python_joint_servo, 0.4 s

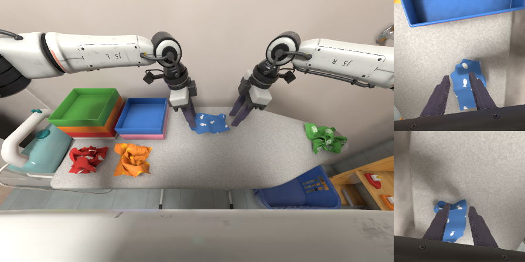R joints 93 43 -96 98 -81 76 -36, 480 -146 947, 1 22 -98, -100 0 -1, 41. L joints 96 22 -99 91 -80 71 -23, 476 17 946, 1 -22 -98, 100 0 1, 43. Torso joints 383. Base. Head 0 55. Camera 142 0 1341, 57 0 -82, 0 -100 0
right.servo_j([1.630, 0.744, -1.674, 1.712, -1.415, 1.320, -0.627])
right.gripper.move(0.041)
left.servo_j([1.673, 0.390, -1.732, 1.588, -1.398, 1.244, -0.406])
left.gripper.move(0.043)
torso.move(0.383)
base.move(0.000, 0.000, 0.000)
head.move(0.001, 0.959)

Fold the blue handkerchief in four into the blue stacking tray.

right.servo_j([1.567, 0.749, -1.694, 1.771, -1.479, 1.234, -0.576])
right.gripper.move(0.036)
left.servo_j([1.620, 0.381, -1.761, 1.641, -1.469, 1.164, -0.339])
left.gripper.move(0.037)
head.move(-0.001, 0.958)
